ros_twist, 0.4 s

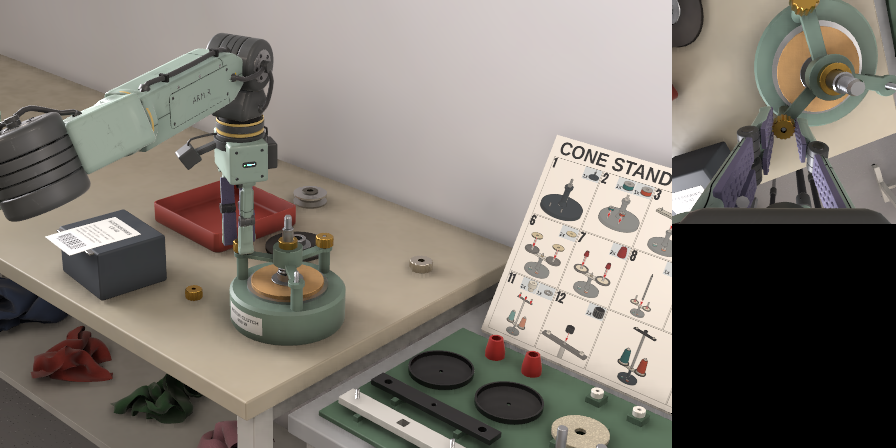R 500 -258 915, 0 0 -100, -45 -89 0, 23. Base. Camera -433 -1293 1571, 67 62 -42, 69 -73 2

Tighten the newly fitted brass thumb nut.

twist: {linear: {x: 0.000, y: 0.000, z: 0.000}, angular: {x: 0.00, y: 0.00, z: -2.07}}
gripper: {position: 0.015}
cmd_vel: {linear: {x: 0.000, y: 0.000}, angular: {z: 0.000}}
